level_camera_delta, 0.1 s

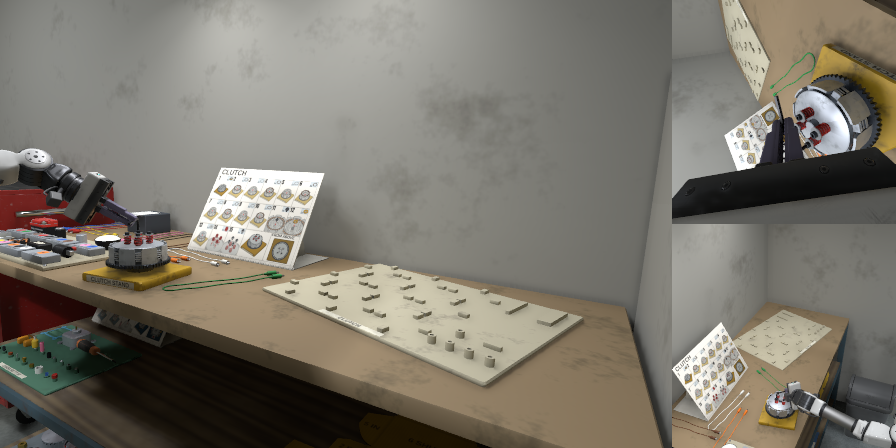R -476 151 978, 84 51 17, -50 86 -12, 4. Base. Camera 299, 1 14 99, 100 -4 0

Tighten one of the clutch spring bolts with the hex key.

R502501502499492501496 B500500500
